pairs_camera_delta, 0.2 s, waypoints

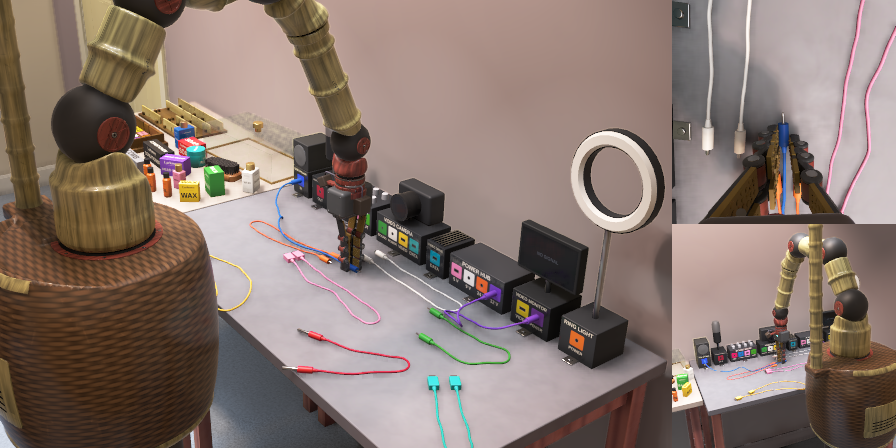R 28 81 1884, 0 90 43, -72 30 -63, 11. Base. Camera 1697, 0 -90 -43

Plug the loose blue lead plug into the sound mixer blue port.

position x=-2 y=-10 z=-6 rotation rx=-0.2 ry=-0.1 rz=+0.4 grip=-11 | base forward=+0 left=+0 turn_left=+0.0
